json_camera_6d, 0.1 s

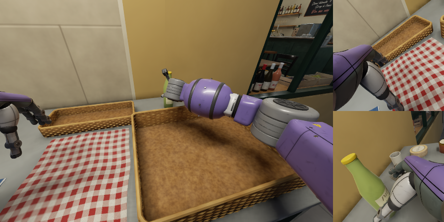R 33 -92 666, -43 12 90, 85 -28 45, 96, tips 15 -12 123, 21 106 124, 4 106 125, -13 107 122. L -333 57 317, 0 85 52, 25 51 -83, 96, tips 15 12 123, 21 -106 124, 4 -106 125, -12 -107 122. Base. Head -14 31. Camera 371, 0 -85 -52
{"right": {"position": [0.033, -0.092, 0.666], "rotation": [-0.300, -0.954, -0.020, 0.851, -0.277, 0.445], "gripper": 0.096, "thumb": [0.015, -0.012, 0.123], "index": [0.021, 0.106, 0.124], "middle": [0.004, 0.106, 0.125], "ring": [-0.013, 0.107, 0.122]}, "left": {"position": [-0.333, 0.057, 0.317], "rotation": [0.969, -0.129, 0.212, 0.248, 0.506, -0.826], "gripper": 0.096, "thumb": [0.015, 0.012, 0.123], "index": [0.021, -0.106, 0.124], "middle": [0.004, -0.106, 0.125], "ring": [-0.012, -0.107, 0.122]}, "base": [0.000, 0.000, 0.000], "head": [-0.250, 0.550]}

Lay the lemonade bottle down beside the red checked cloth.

{"right": {"position": [0.024, -0.094, 0.681], "rotation": [-0.299, -0.954, -0.022, 0.852, -0.277, 0.444], "gripper": 0.096, "thumb": [0.015, -0.012, 0.123], "index": [0.021, 0.106, 0.124], "middle": [0.004, 0.106, 0.125], "ring": [-0.013, 0.107, 0.122]}, "left": {"position": [-0.333, 0.057, 0.317], "rotation": [0.969, -0.130, 0.211, 0.248, 0.506, -0.826], "gripper": 0.096, "thumb": [0.015, 0.012, 0.123], "index": [0.021, -0.106, 0.124], "middle": [0.004, -0.106, 0.125], "ring": [-0.012, -0.107, 0.122]}, "base": [0.000, 0.000, 0.000], "head": [-0.250, 0.551]}
